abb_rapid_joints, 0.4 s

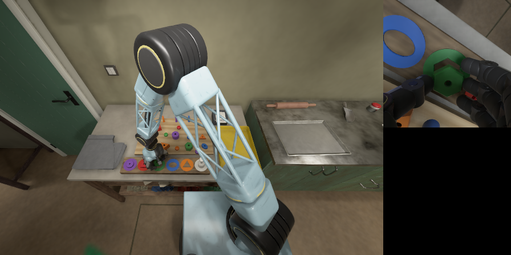R joints -43 40 7 121 -11 20 -61, 413 419 83, -1 1 -100, -50 87 2, 40, tips 0 -31 175, 30 27 177, 0 32 179, -30 26 178. Torso joints 629. Base. Camera 15 203 924, 62 0 -78, 0 -100 0
MoveAbsJ [-43.0,39.5,7.5,120.8,-10.7,20.3,-60.9], vmax, fine, tool0;
g_MoveTo 39.7;
Set_thumb [0.0,-30.9,175.3];
Set_index [30.3,26.9,177.4];
Set_middle [0.0,32.1,178.6];
Set_ring [-30.3,25.9,177.7];
Set_torso [629.4];
Set_base [0.0,0.0,0.0];

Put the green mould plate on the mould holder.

MoveAbsJ [-43.2,40.4,7.1,120.6,-11.1,19.4,-60.9], vmax, fine, tool0;
g_MoveTo 24.7;
Set_thumb [0.0,-27.8,174.6];
Set_index [30.3,27.6,177.5];
Set_middle [0.0,26.9,177.4];
Set_ring [-30.3,25.8,177.8];
